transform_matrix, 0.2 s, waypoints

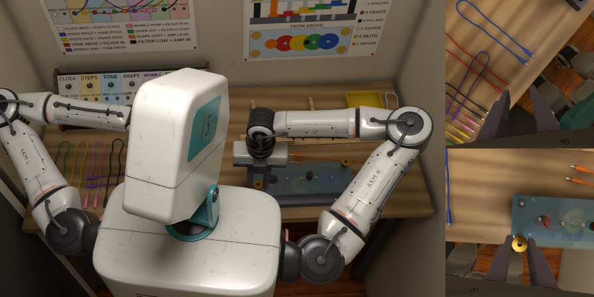R 328 -112 110, 0 0 -100, 8 -100 0, 26. L 280 139 148, 0 0 -100, -56 -83 0, 36. Base. Camera -299 -128 1178, 56 10 -82, 13 -99 -3
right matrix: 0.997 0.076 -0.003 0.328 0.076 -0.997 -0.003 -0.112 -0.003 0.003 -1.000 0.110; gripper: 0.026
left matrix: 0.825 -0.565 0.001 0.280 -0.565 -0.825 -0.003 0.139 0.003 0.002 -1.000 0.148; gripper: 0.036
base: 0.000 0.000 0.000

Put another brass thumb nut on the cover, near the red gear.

right matrix: 0.997 0.076 -0.004 0.328 0.076 -0.997 -0.004 -0.112 -0.004 0.003 -1.000 0.102; gripper: 0.000
left matrix: 0.825 -0.565 0.003 0.280 -0.565 -0.825 -0.004 0.139 0.004 0.002 -1.000 0.148
